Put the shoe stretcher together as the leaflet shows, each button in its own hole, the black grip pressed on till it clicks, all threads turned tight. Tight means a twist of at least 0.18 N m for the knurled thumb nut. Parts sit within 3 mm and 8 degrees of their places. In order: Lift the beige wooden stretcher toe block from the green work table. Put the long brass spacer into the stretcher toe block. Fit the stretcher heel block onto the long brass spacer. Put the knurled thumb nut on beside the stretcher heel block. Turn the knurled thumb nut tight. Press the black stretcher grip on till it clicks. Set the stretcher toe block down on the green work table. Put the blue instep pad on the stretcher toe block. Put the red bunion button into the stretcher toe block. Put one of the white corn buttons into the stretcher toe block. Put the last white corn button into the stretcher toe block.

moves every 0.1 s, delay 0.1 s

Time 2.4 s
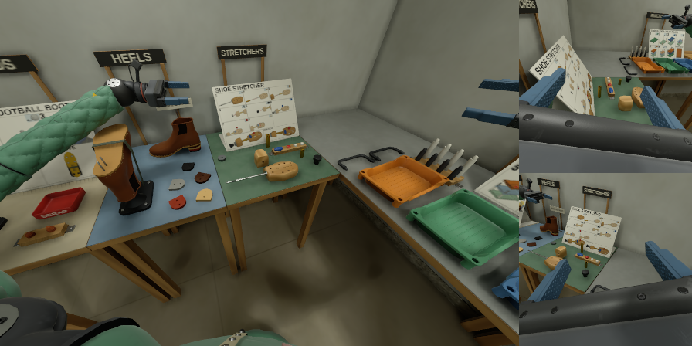C541 R631534359434507575568464564110e683594210 L435548421597507522520516403110e319579306

R500499499 L500499499
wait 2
R499499498e500497501 Le502501503
Re499497501
hold
Re499496501 Le502497502
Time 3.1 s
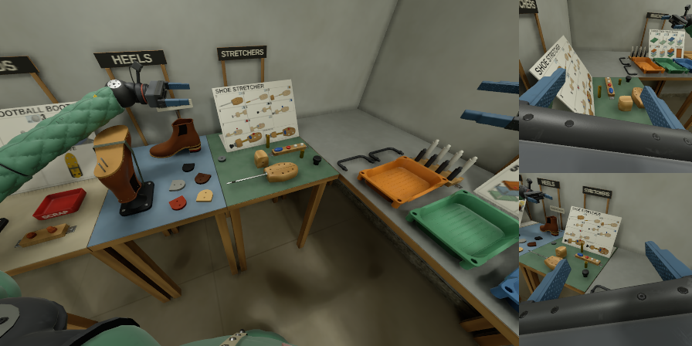C541 R631536358434507575568464564110e683596210 L435550421597507522520516403110e319579305

Re498495500 Le502496502
Re498494500 Le502494501
Re497496500 Le502495501
Re497495500 L499500499e502494501
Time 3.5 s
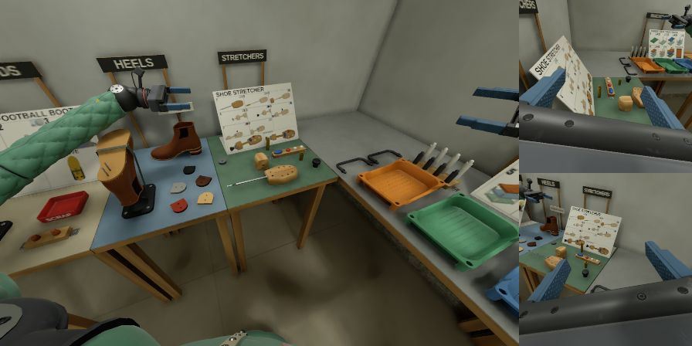C541 R631539358434507575568464564110e682599209 L435553421597507522520516403110e318580305

Re497494499 Le502493501
Re496494499 Le502492501
Re495493499 Le503491501
Re495493499 Le503490501
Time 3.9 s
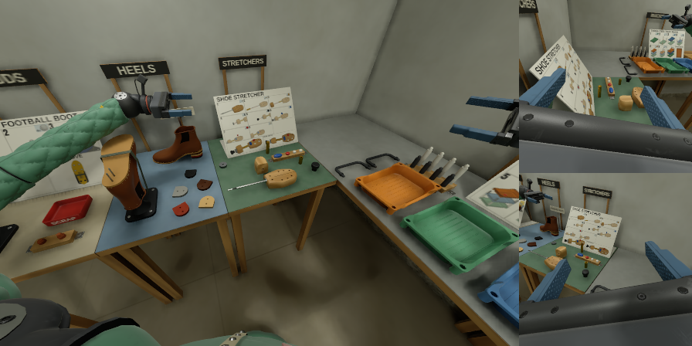C541 R631545358434507575568464564110e680604208 L435560421597507522520516403110e318583304

R500500499e495492498 Le503490501
Re495492498 Le503490501
Re494492498 Le503489501
Re494491498 Le503489501
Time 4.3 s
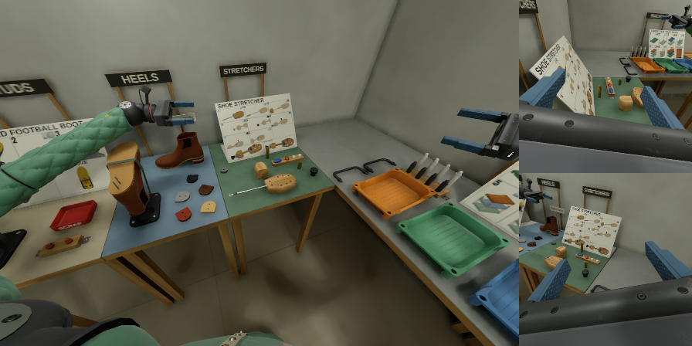C541 R631553358434507575568464564110e677609207 L435567421597507522520516403110e318585302

Re494491498 Le504489501
Re493491498 Le504489501
Re493491498 Le504489501
Re493490498 Le504489501
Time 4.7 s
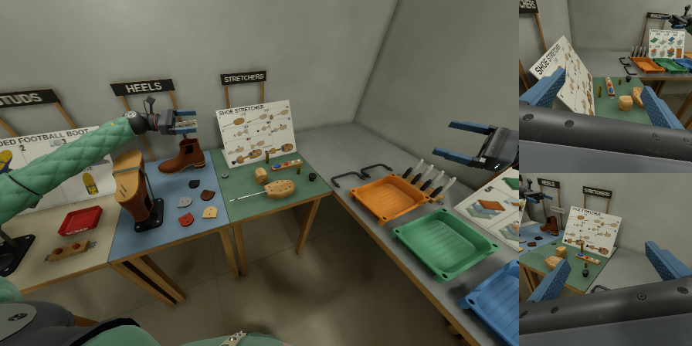C541 R631564358434507575568464564110e673616204 L435578421597507522520516403110e319588301

Re493490498 Le504489501
Re493490499 Le504489501
Re493491499 Le504490501
Re493490499 Le505490502
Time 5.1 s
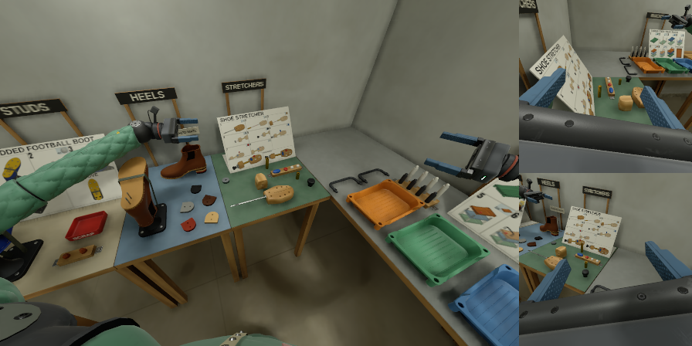C541 R631573358434507575568464564110e670621203 L435587421597507522520516403110e319592300

Re493490499 Le505490502
Re493489499 Le505490502
Re493489499 Le505490502
Re493490499 Le505491502
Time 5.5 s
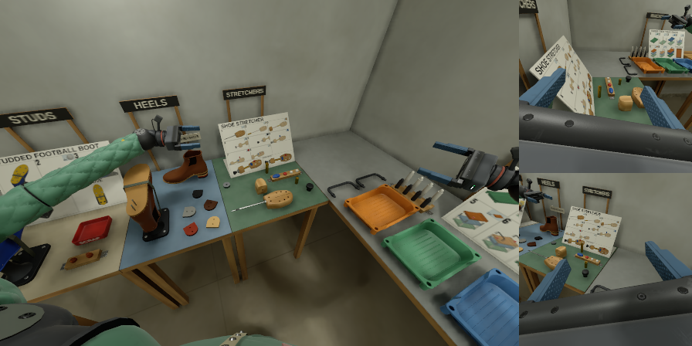C541 R631581358434507575568464564110e666626201 L435596421597507521520516403110e320595299

Re493490500 Le506491502
Re493489500 Le506491502
Re492489500 Le506491502
Re492489500 Le506491502
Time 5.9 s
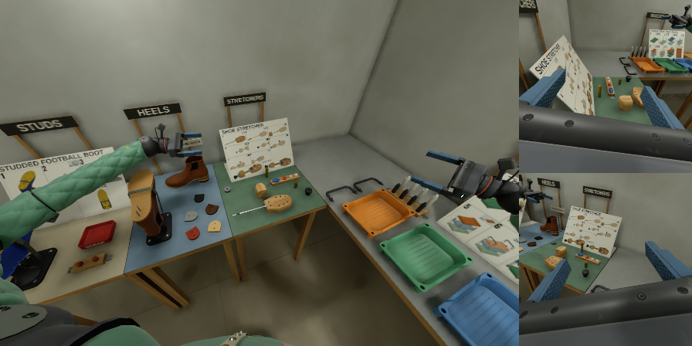C541 R631590358434507575568464564110e663631199 L435604421597507521520516403110e321599298

Re492489500 Le506491502
Re492489500 Le506491502
Re492488500 Le507490502
Re492487500 Le507490502
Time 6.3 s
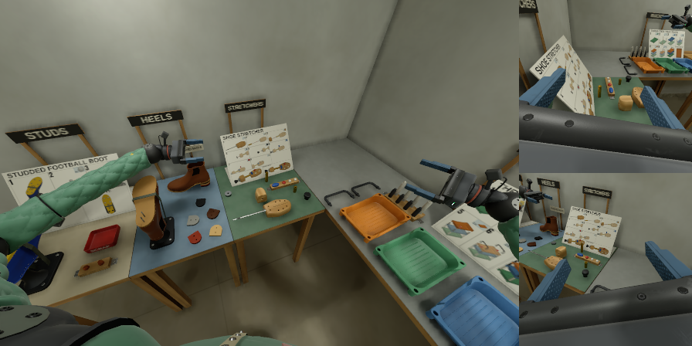C541 R631599358434507575568464564110e659636198 L435613421597507521520516403110e323603297

R500498498e492487500 Le507490502
Re493489501 Le507492503
R500498499e494490502 Le506493503
Re495491503 Le506494503
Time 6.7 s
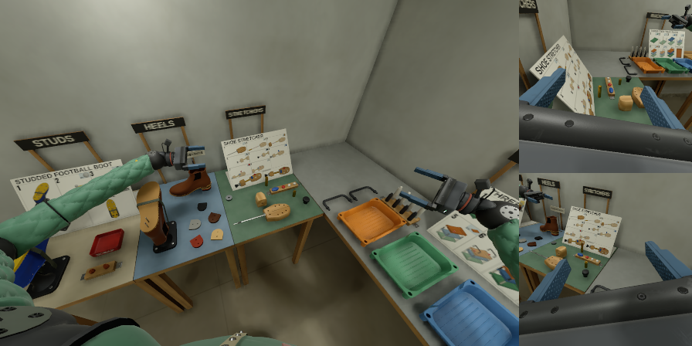C541 R631607358434507575568464564110e655639197 L435622421597507522520516403110e324607297

Re495492503 Le506495503
Re496493503 Le506496503
Re497493503 Le505497503
Re498494503 L500497499e505497503
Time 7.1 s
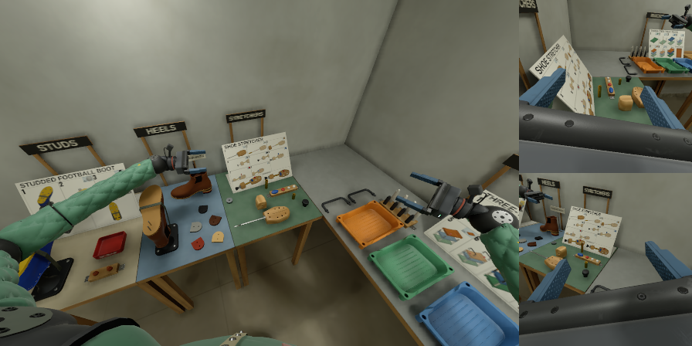C541 R631612358434507575568464564110e653642196 L435627421597507522520516403110e325609296

Re498495503 Le505498503
hold
Re499497504 Le504499503
hold
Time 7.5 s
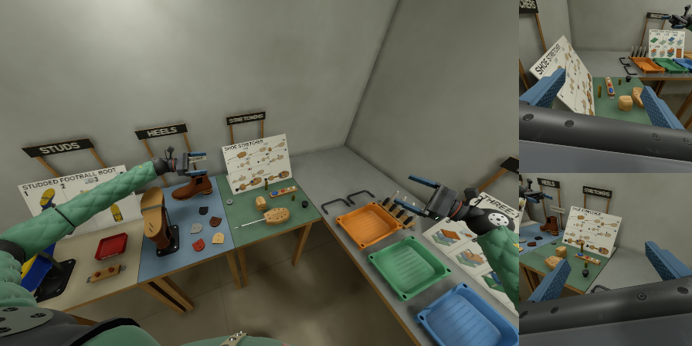C541 R631615358434507575568464564110e652643196 L435629421597507521520516403110e326611296

hold
hold
hold
hold
hold
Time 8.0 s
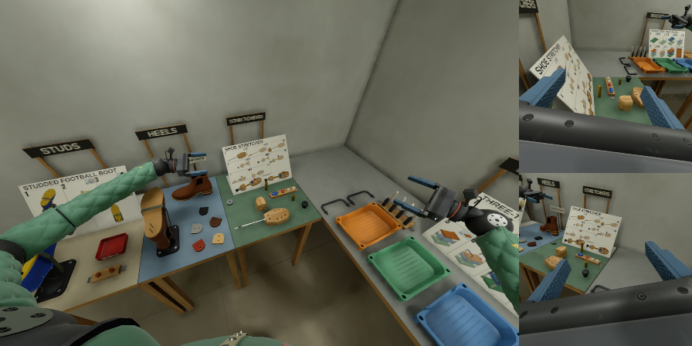C541 R631616358434507575568464564110e652643196 L435630421597507522520516403110e326611296

B498497502
B493488509
B485476518
B478464527
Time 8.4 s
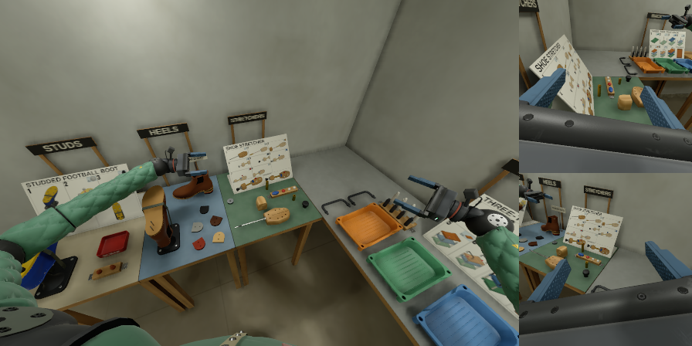C541 R632615357434508575568464564110e652643194 L435631421597507521520516403110e327611297

B473455533
B469447538
B469447539
B470448539
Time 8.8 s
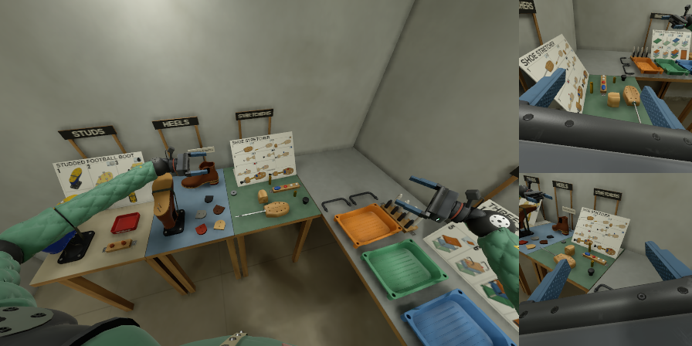C541 R632616358434507575569464564110e652643196 L435629421597507521520516403110e326611297

B473454534
B478464526
B485475518
B493488509
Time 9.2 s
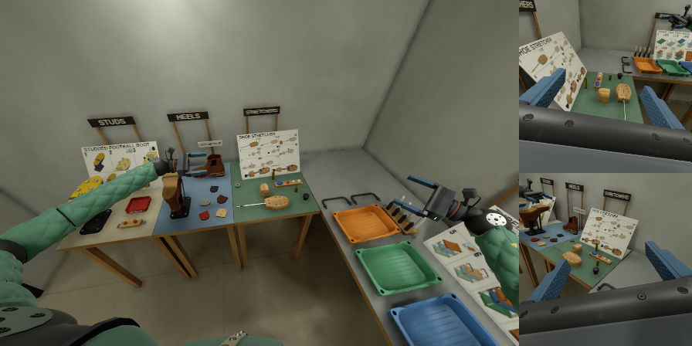C541 R631616359434507575568464564110e651643198 L434630422597507522520516403110e325611298

hold
hold
hold
hold
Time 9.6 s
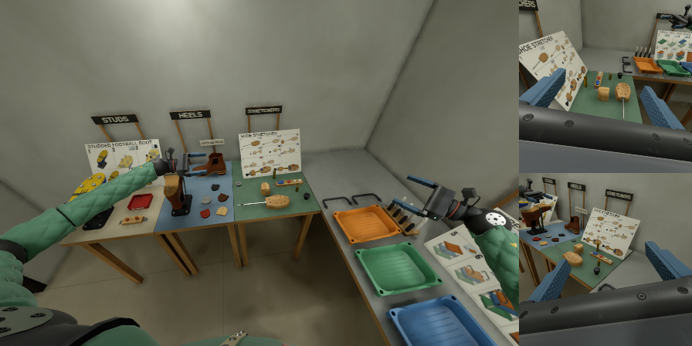C541 R631616358434507575568464564110e652643195 L435630421597507522520516403110e327611296

hold
hold
hold
hold
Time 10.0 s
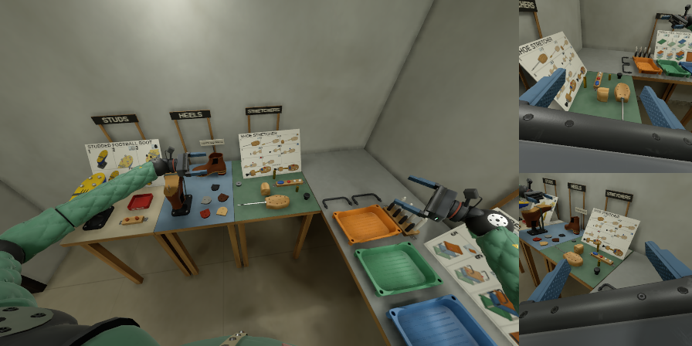C541 R631616358434507575568464564110e652643196 L435630421597507522520516403110e326611297

hold
hold
R489503504499499499500
R477509510498497498500
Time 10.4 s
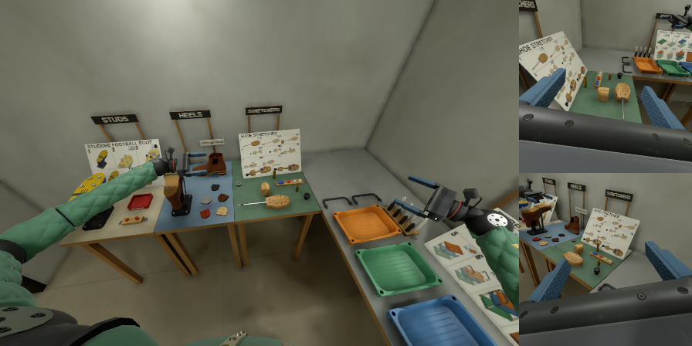C541 R631616358434507575568464564110e652643195 L435630421597507522520516403110e326611296

R465515517497495497500
R459518521496494496500
R454520523494493495500
R454520522494492494500
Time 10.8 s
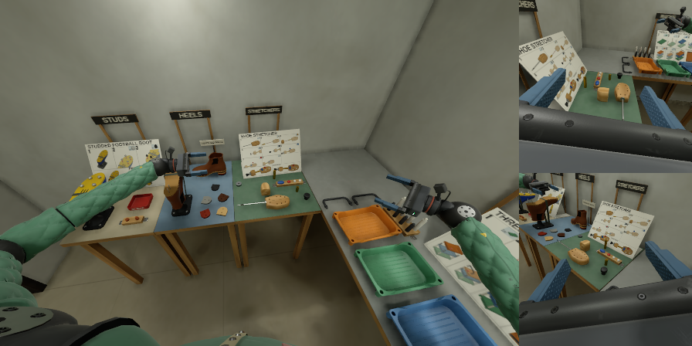C541 R616622367429514569562465570110e654642204 L435630421597507521520516403110e326611296

R454520521493491494500
R454520521493490494500
R454521522492489493500
R454521522492489492497
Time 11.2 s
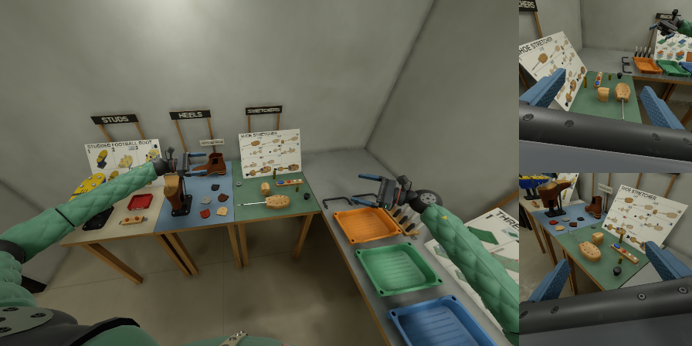C541 R595633378422528556547469582110e658640224 L435630421597507521520516403110e326611296

R454520521492489492500
R454520521492489492500e485506558
R455520520491489492500e480507559
R454520521491488492500e477505561
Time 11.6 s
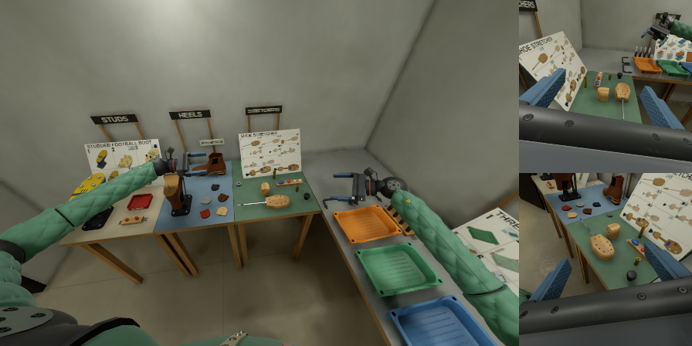C541 R577641387418542539530475592107e654641246 L435630421597507521520516403110e326610296

R455520521492488492500
R455520521492488493500
R456520521492489493500
R457519521492490493500
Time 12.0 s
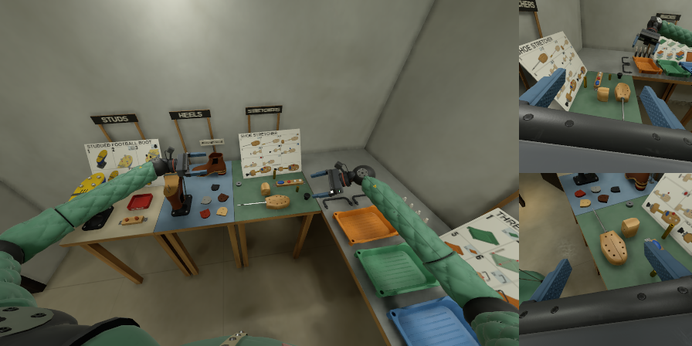C541 R558651397418553519512485598107e645642268 L435630421597507521520516403110e326610295

R457519521493491493500
R456518521494491494500
R457519521494491495500
R457520521494492495500
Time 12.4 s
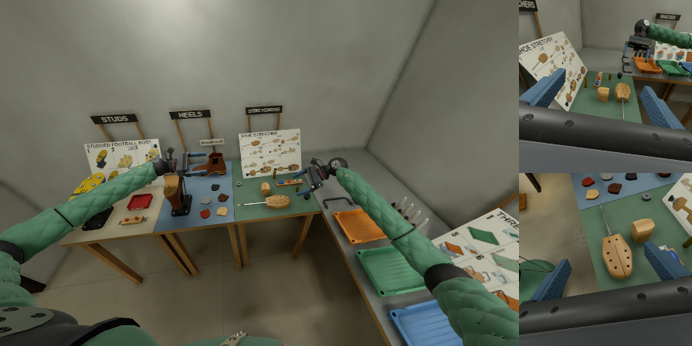C541 R540659406421561502498494600107e632641289 L435630420597507522520516403110e326610295

R462526517496494495500e457501538
R468532512497495496500
R478534505498497498500
R488530501
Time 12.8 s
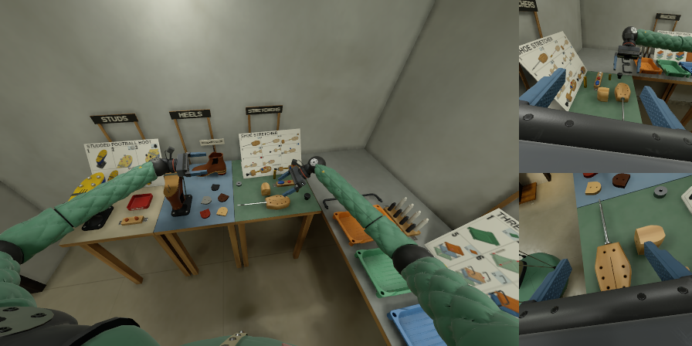C541 R527672412424565492490500599107e619642300 L436630420597507522520516403110e327610294

R497518498
hold
hold
hold
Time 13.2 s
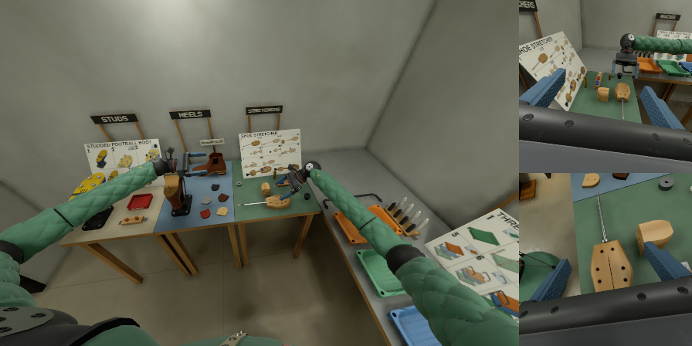C541 R526677412424565492490500600107e617643299 L436630420597507521520516403110e326610295

R500499500
hold
R498504498 L507501502499500501496
R494513497 L518507508498499503500
R490523496 L531513516497498506487
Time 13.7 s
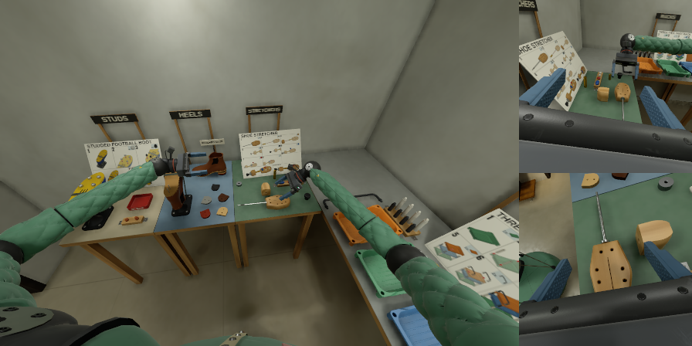C541 R525678412424565492490500600107e616644299 L437631421597508521520515403110e328611297

R489528496500499500500 L541519522495497509500
R491530496 L547522525493497512488
R493529497 L547523526491496514500
R496526497 L546522525491495515488
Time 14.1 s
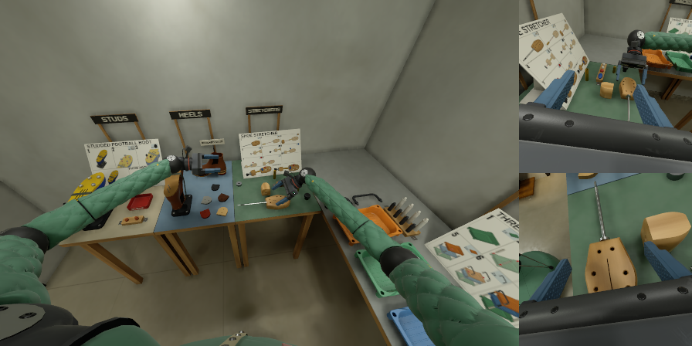C541 R521689412424565492489500599107e612647299 L452638429595520523521511403085e335612307

R499522498 L546523525491494515500
R501516499 L546523525491494515487
R501512499 L547523525491494515500
R501507499 L546523526492494514490e543481554
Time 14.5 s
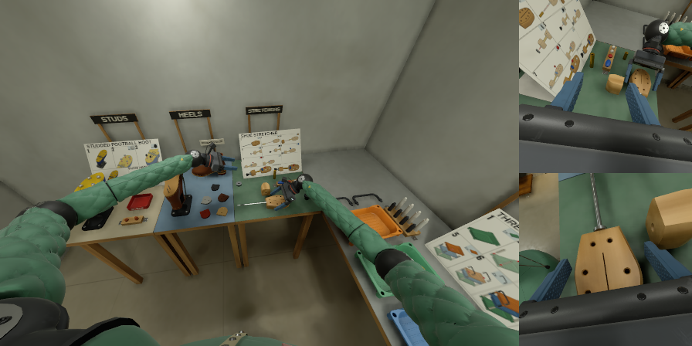C541 R520699411424565492489500599107e609649298 L473650440586544526527503404060e349604330

R500503498 L547523526493494513500e548486551
R500499498501500500460 L547522526495496510492e553496545
R500499498500500500460 L547521524e555508536
R500499499500500500460 L547519524499499502500e557515531
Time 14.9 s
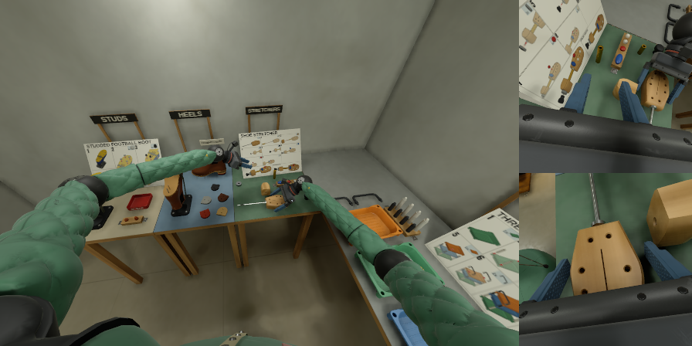C541 R520701411425565492489500599089e608649298 L492660451576559527533500406042e367600347

R500499499500500500490 L549520525
R500499499500500500490 L547522524
R500499499500500501490 L546526522
L539529518
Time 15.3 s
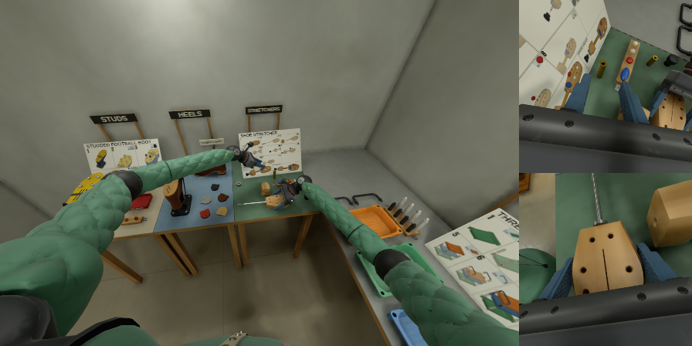C541 R519700411425565492489500599088e608649298 L511669461576560527533500406042e389606355

L527529511
R500492499 L514523504
R500481499500500500500e496497505 L505511500
R503468500500502500500
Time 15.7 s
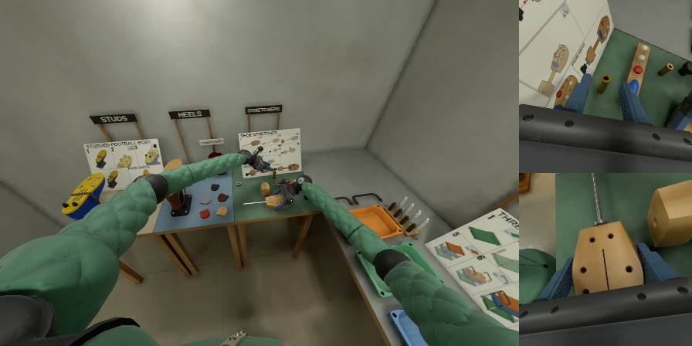C541 R519700410424565492489500599088e608649297 L521679465575560527533500406042e400612356

R509460501501503502500 L500497498
R523461504501507504500
R537467507502510506500
R547473509502513507500
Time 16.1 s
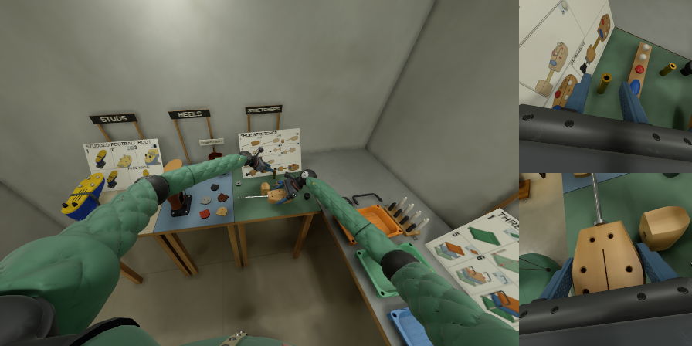C541 R523687411423563496494499600088e614648295 L521680465576560527534500406042e400612356

R548477510502515508500
R545478510502515508500e514505480
R543480509503515509500
R542480509503515509500
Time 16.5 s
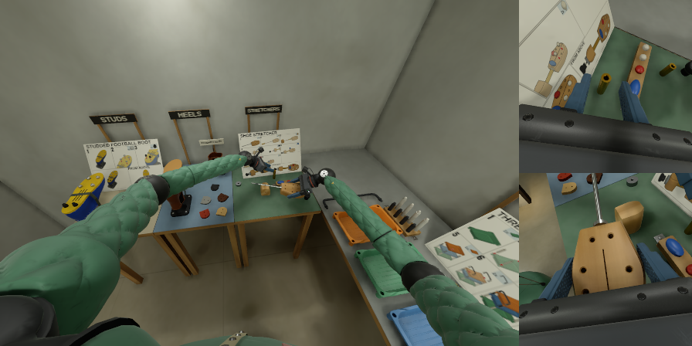C541 R541677415418555514514496599088e624648285 L521680465575560527534500406042e400612356

R543480509502515510500
R542479509502514510500
R545479510503514510500
R546479510503513510500
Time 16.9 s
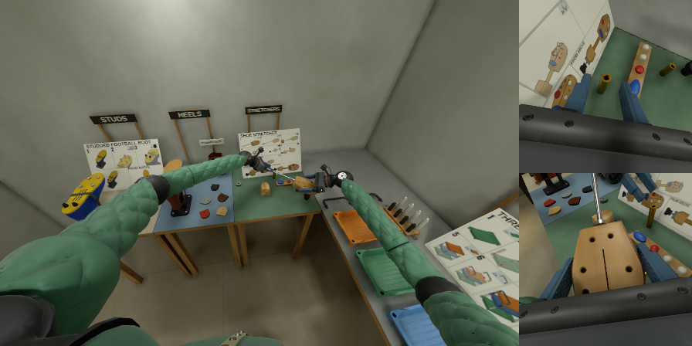C541 R562669419416542536538496593088e630650273 L521680465575560527534500406042e400612356

R549477510502513510500
R546478508502511509500
R539481506502508507500e498501499
R526487504501505504500
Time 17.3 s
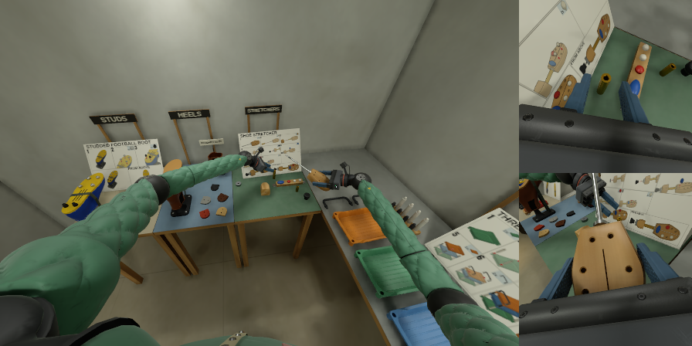C541 R581660423419529551553499585088e633651267 L521680465575560527534500406042e400612356

R511493502
hold
hold
R499497499
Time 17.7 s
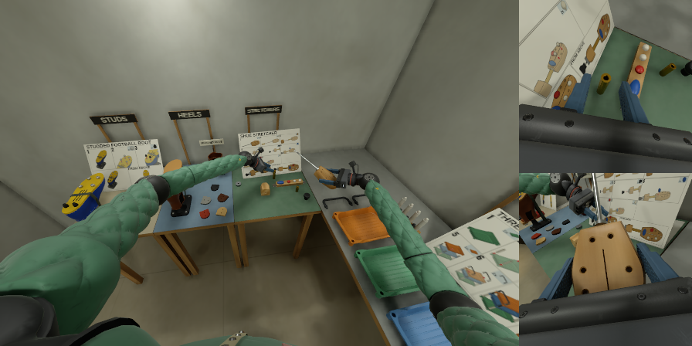C541 R586659424420527553555500583088e633651267 L521681465575560527534500406042e400613356

hold
hold
R499496498 L499496498
L498495497
R498496498 L498496498
